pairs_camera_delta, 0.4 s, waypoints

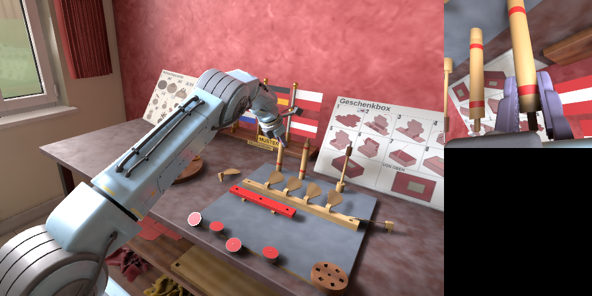R 218 -19 964, 49 68 54, -39 -39 84, 18. Base. Camera 500, 3 -91 -41

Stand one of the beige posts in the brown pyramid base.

position x=-3 y=-44 z=-18 rotation rx=+0.0 ry=-0.4 rz=-0.3 grip=-18 | base forward=+0 left=+0 turn_left=+0.0
